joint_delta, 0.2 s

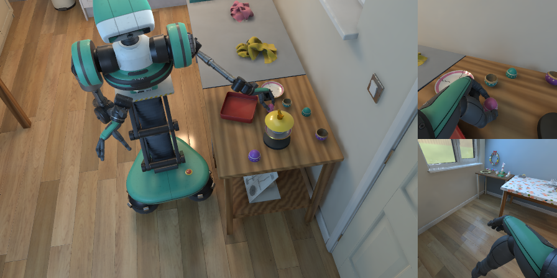R joints 4 0 -33 141 127 114 -90, 384 -160 242, 54 10 -84, 18 -98 0, 96, tips 15 -12 123, 21 106 124, 4 106 125, -13 107 122, -28 104 102. L joints -49 7 43 118 -12 -50 124, 131 626 39, 55 33 -77, 51 -86 0, 16, tips 20 -24 125, 15 -66 125, 7 -45 62, -10 -43 56, -22 -42 51. Torso joints 292. Base. Camera 1334 95 1448, -60 9 -79, 22 97 -6

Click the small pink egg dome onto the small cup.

R500500499500499500500500 L454535523495568544470484t498476493i504522493m500500500r500500500l501501500 B500500500
